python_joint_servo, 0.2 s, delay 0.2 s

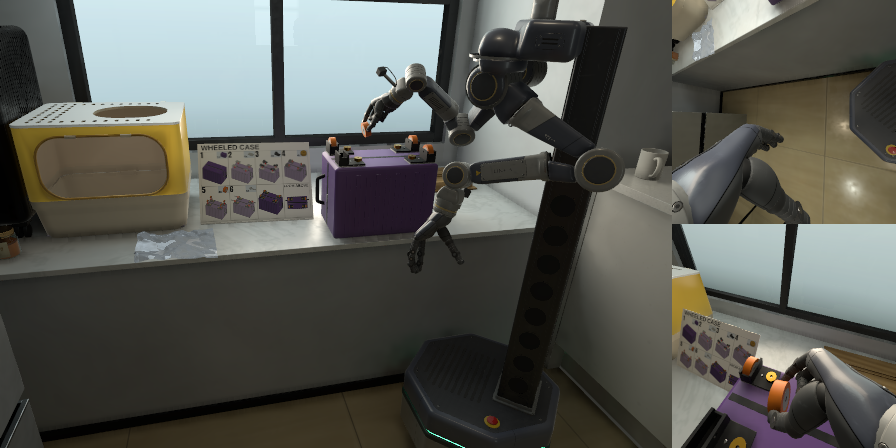R joints 18 44 -55 106 1 -102 95, 541 -78 1049, 35 35 -87, 71 -71 0, 28, tips 15 17 124, 15 74 125, 6 45 63, -10 42 56, -22 42 51. L joints -13 -57 17 129 0 -63 -1, 128 306 811, -44 26 -86, -90 -4 44, 96, tips 15 12 123, 21 -106 124, 4 -106 125, -13 -107 122, -28 -104 102. Torso joints 638. Base. Camera -150 1357 1392, 44 -80 -41, -87 -50 3
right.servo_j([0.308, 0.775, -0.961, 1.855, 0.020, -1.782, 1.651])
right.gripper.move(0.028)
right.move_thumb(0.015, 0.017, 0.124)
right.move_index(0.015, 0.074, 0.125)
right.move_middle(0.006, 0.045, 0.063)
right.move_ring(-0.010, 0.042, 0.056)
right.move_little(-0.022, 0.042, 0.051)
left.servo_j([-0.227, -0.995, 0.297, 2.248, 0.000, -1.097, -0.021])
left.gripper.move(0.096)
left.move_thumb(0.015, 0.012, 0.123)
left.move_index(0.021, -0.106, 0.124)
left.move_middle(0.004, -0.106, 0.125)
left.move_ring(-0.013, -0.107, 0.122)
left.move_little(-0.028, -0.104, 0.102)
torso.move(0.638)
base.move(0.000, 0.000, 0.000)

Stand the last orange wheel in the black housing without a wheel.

right.servo_j([0.070, 0.777, -0.982, 1.692, -0.132, -1.616, 1.953])
right.gripper.move(0.013)
right.move_thumb(0.016, 0.035, 0.121)
right.move_index(0.017, 0.056, 0.121)
right.move_ring(-0.011, 0.042, 0.057)
left.servo_j([-0.227, -0.996, 0.297, 2.248, -0.001, -1.095, -0.021])
